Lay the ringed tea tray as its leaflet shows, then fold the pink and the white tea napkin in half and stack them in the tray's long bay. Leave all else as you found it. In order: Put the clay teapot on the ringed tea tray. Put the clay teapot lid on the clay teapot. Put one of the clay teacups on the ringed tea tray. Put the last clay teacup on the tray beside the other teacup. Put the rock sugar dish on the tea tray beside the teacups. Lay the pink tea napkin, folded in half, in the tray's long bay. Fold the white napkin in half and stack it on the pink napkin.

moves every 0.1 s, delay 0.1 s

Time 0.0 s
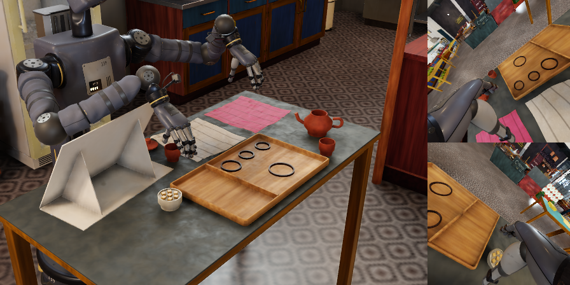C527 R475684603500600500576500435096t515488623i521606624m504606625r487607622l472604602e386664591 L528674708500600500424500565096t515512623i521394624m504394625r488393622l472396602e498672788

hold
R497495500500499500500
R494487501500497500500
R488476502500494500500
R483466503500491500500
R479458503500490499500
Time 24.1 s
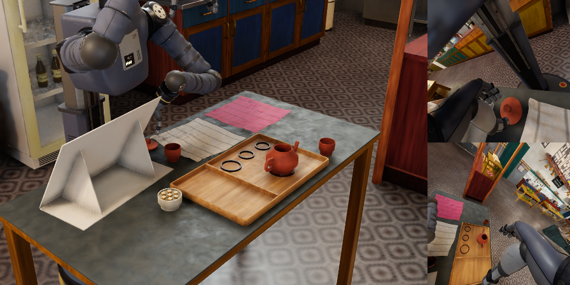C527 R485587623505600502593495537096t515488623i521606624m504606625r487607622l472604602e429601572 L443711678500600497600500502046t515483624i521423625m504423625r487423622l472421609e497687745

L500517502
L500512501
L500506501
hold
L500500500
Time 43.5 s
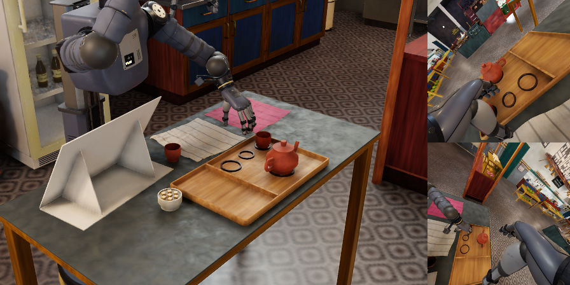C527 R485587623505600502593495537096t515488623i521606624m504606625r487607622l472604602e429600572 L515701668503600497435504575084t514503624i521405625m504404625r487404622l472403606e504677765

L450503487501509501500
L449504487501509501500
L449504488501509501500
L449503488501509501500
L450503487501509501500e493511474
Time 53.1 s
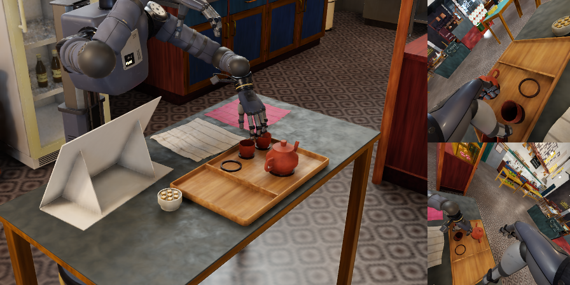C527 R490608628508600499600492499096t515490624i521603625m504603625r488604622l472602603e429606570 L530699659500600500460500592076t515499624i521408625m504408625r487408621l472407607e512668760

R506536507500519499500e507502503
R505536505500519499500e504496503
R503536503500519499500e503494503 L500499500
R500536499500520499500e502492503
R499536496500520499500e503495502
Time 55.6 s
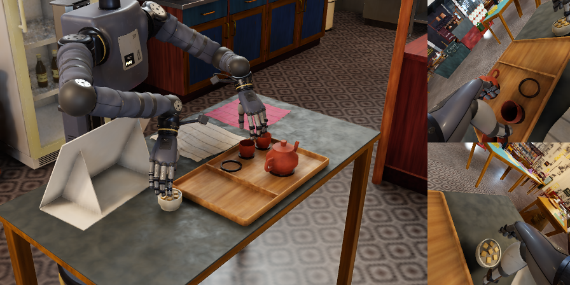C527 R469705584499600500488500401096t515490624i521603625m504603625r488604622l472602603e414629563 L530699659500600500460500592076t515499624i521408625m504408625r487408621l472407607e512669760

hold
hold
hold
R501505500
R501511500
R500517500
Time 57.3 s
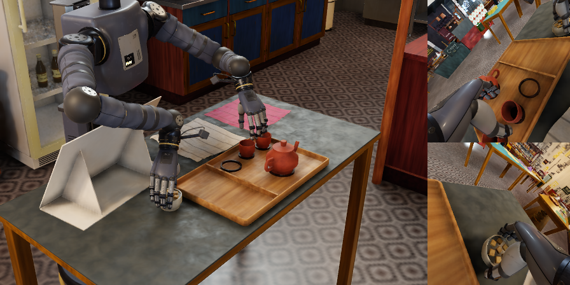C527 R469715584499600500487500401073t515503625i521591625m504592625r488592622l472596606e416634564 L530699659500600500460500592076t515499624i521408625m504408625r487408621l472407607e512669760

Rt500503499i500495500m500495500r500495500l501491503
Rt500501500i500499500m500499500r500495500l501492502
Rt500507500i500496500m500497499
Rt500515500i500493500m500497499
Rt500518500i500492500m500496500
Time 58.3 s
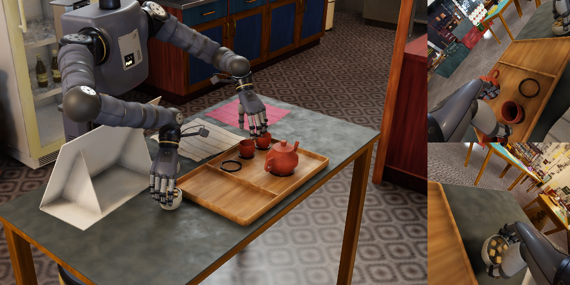C527 R469712584499600500487500401065t515507625i522587625m504588625r488582622l473584609e415632564 L530699659500600500460500592076t515499624i521408625m504408625r487408621l472407607e512668760

R499479501e495490498
R499485501e495494498
R500492499e498495499
Re500498500
hold
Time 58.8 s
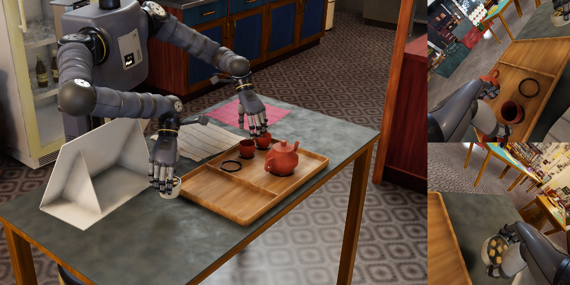C527 R469704584499600500487500401065t515507625i521587626m504588625r488582622l473584609e414628563 L530699659500600500460500592076t515499624i521408625m504408625r487408621l472407607e512669760

hold
R506500508500498500500 L502500504
R513499516500495500500 L506500508
R522499527500492500500 L512500513
R529499535500489500500 L515500518
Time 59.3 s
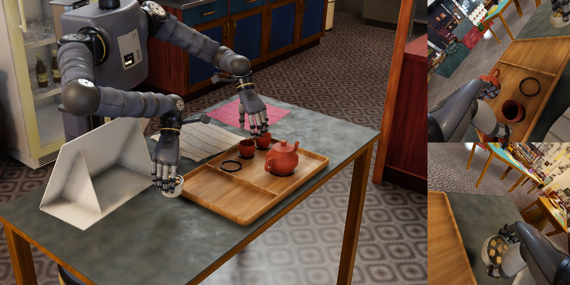C527 R473704588499600500492500400065t515507625i521587626m504588625r488582622l473584609e421629565 L532699661500600500460500592076t515499624i521408625m504408625r487408621l472407607e511668762

R533499540500488500500e543501517 L517500520
R534499541500488500500e544501521 L517500520
R535499541500488500500e542502523 L516500519
R534499541500489499500e540503526 L515500519
R534499541500491499500e538503528 L514500517
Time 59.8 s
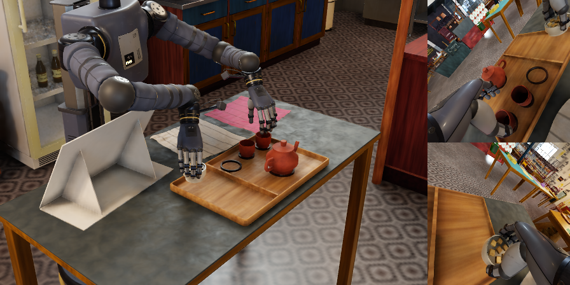C527 R491704610499600499514500401065t515507625i521587626m504588625r488582622l473584609e444631577 L541699672500600500460501592076t515499624i521408625m504408625r487408621l472407607e511665771

R534499541500493500500e537502531 L513499516
R534499542501494500500e535504534 L512500515
R535499541500495500500e532504535 L512500514
R533500539500496500500e529504536 L511500513
R529502535500496499500e524505534 L510500512
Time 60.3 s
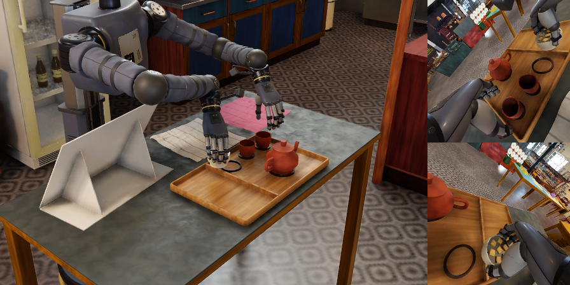C527 R510704632498600499526500403065t515507625i521587626m504588625r488582622l473584609e463633595 L548699680500600500460500592076t515499624i521408625m504408625r487408621l472407607e510663776

R519507523 L506500508
R509512511 L502500503
R502509503 L500499500
R500503500
hold
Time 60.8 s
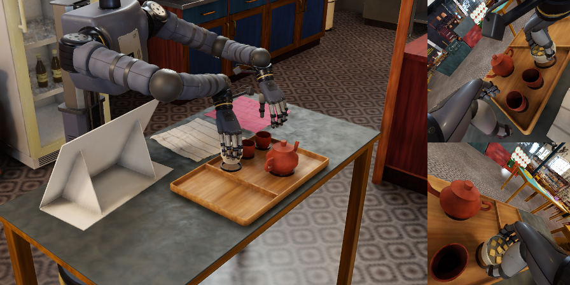C527 R517708640499600499528499404065t515507625i521587626m504588625r488582622l473584609e467636602 L551699683500600500460500592076t515499624i521408625m504408625r487408621l472407607e510662777

hold
R499506501
R499512501
R500514500
R500512500
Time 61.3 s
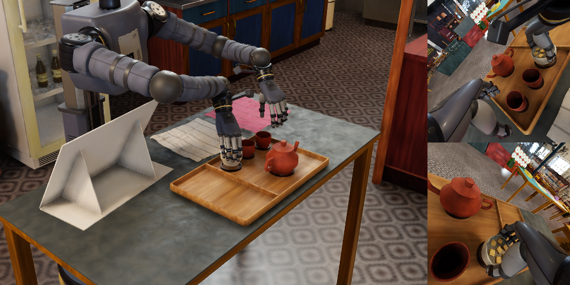C527 R517711641499600499528499404065t515507625i521587626m504588625r488582622l473584609e467638603 L551699683500600500460500592076t515499624i521408625m504408625r487408621l472407607e510662777

R500507501500499500500t500518499m501493499r500498500
hold
hold
hold
R499501500t500509500i500495500m500497500r500499500
Rt501500500i500501500m500500501r500501500
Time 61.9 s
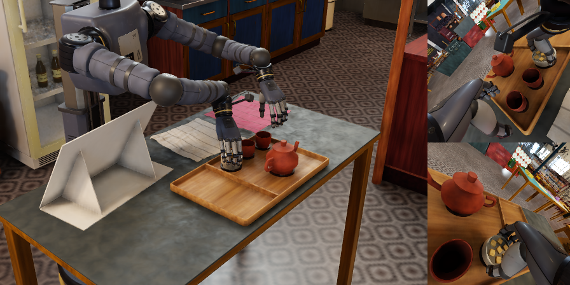C527 R517714641499600499529499404067t516506625i521588625m504588626r487582622l473584609e467639603 L550699683500600500460500592076t515499624i521408625m504408625r487408621l472407607e510662777

Rt500498500i500502500m500502500r500502500l500502500
R500501500t500497500i500503500m500503500r500503500l500503500
Rt499496500i500503500m500504499r500504500l500504500
Rt500492500i500507500m500507500r500512500l500507499
Rt500490500i500509500m500509500r500516500l500510497
Rt500493500l500510496
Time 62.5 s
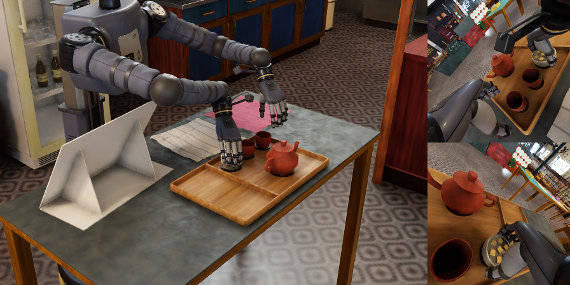C527 R517714641499600499529499404083t515497625i521596626m504596625r487594622l473592608e467639604 L550699683500600500460500592076t515499624i521408625m504408625r487408621l472407607e510662777

Rl499507497
Rm500501500
hold
hold
R500493500
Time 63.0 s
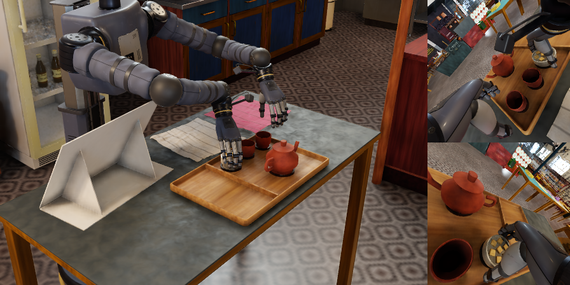C527 R517714641499600499529499404090t515494625i521599625m504600625r487600622l472599605e467639604 L550699683500600500460500592076t515499624i521408625m504408625r487408621l472407607e510662777

R500485500
R500476500e501484497
R500471500e500480495
R500475499
R499483500
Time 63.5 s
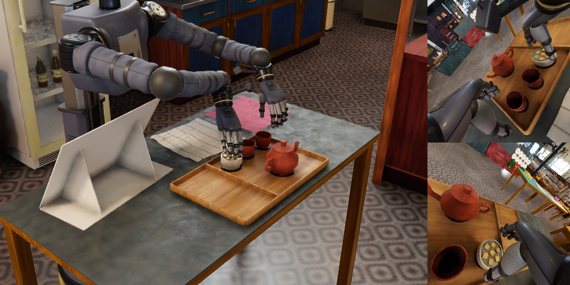C527 R517702641500600499529499404090t515494625i521599626m504600625r487600622l472599605e467632602 L550699683500600500460501592076t515499624i521408625m504408625r487408621l472407607e510662777

R500491500
hold
hold
hold
B500500504
B500500515
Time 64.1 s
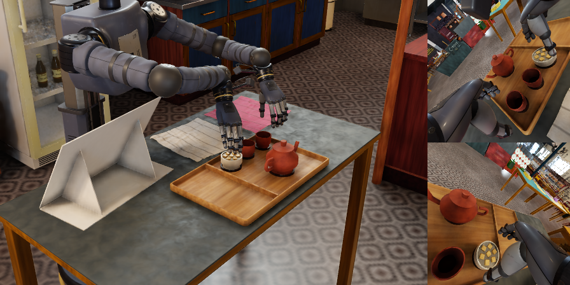C527 R517700641499600499529499404090t515494625i521599626m504600625r487600622l472599605e467631602 L551699683500600500459500591076t515499624i521408625m504408625r487408621l472407607e509662778

B500500531
R500500502 L500500502 B500500547
B500500559
L500500503 B500500567
R500499501 B500500570
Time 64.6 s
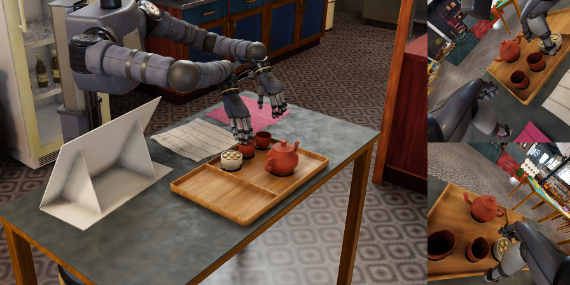C527 R527700663499600499546499411090t515494625i521599625m504600625r487600622l472599605e484631615 L552699710500600500444500583076t515499624i521408625m504408625r487408621l472407607e494662796

B499500568
R500500500 B499500563
B499500554
L500500499 B499500542
R500500498 B499500526
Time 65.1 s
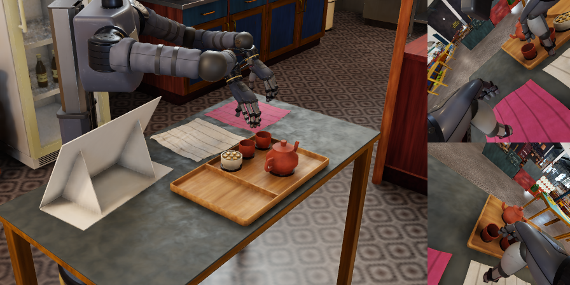C527 R532700691500600499564499423090t515494625i521599626m504600625r487600622l472599605e501631635 L547699742500600499427501568076t515499624i521408625m504408625r487408621l472407607e472662813

L500500497
R500500497
hold
hold
hold
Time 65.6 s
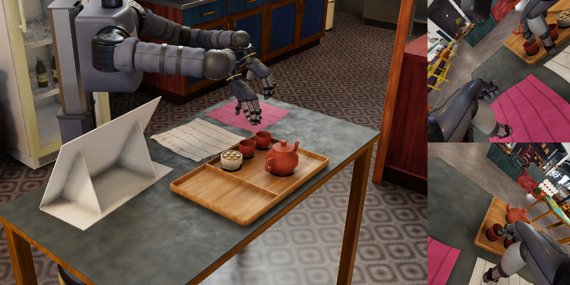C527 R533700692500600499565499424090t515494625i521599626m504600625r487600622l472599605e502631636 L546699744500600500426500567076t515499624i521408625m504408625r487408621l472407607e470662814

Ll501502501
Li500499500
Lt500503500i501495500m500497500r500509499l501504501
Lt500508500i502490500m501492500r500529490l502521502
Lt500512499i502489499m502488500r502547468l506547488
